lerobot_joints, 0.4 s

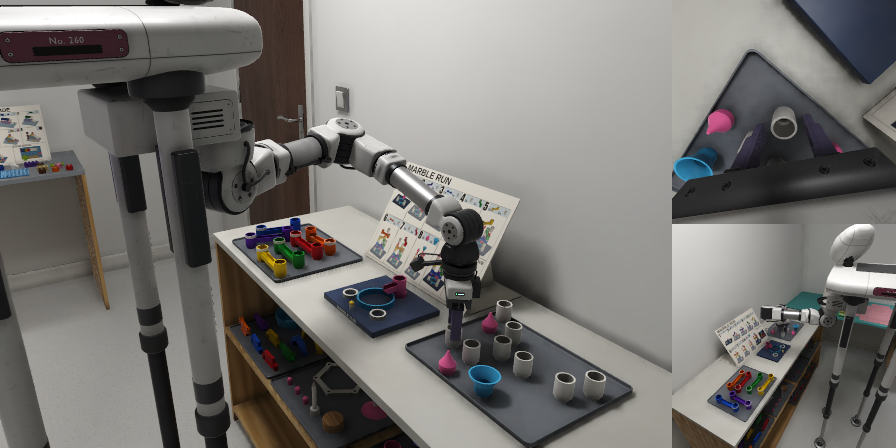R joints -21 94 109 111 93 71 134, 627 -237 51, 0 0 -100, 68 73 0, 52. Torso joints 661. Base. Camera -147 -910 662, 54 76 -35, 81 -58 -2
{"j1.pos": -21.4, "j2.pos": 93.8, "j3.pos": 109.1, "j4.pos": 110.7, "j5.pos": 93.2, "j6.pos": 71.1, "j7.pos": 133.8, "grip.pos": 47, "t1.pos": 661.3, "forward.pos": 0.0, "left.pos": 0.0, "turn_left.pos": 0.0}

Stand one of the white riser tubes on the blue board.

{"j1.pos": -21.0, "j2.pos": 92.7, "j3.pos": 110.5, "j4.pos": 110.0, "j5.pos": 94.7, "j6.pos": 70.1, "j7.pos": 133.6, "grip.pos": 47, "t1.pos": 661.4, "forward.pos": -0.1, "left.pos": 0.1, "turn_left.pos": 0.0}
